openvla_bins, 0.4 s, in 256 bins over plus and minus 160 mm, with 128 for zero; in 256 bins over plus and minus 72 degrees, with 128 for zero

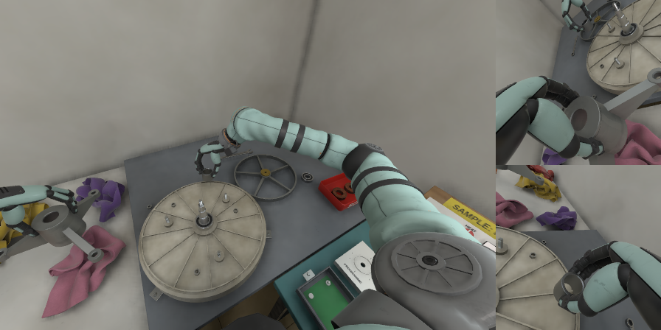R -122 21 581, -17 87 46, -90 -33 29, 26, tips 13 20 104, 21 58 105, 6 58 105. L -400 112 396, -4 73 68, -51 57 -65, 52, tips 12 -6 104, 20 -71 106, 4 -71 105. Base. Head -30 38. Camera 561, 5 -73 -68

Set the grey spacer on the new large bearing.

130 139 57 128 128 128 34 128 128 128 128 128 128 128 128 128 128 128 128 128 128 128 118 128 128 128 128 128 128 128 128 128 128 128 128 128 128
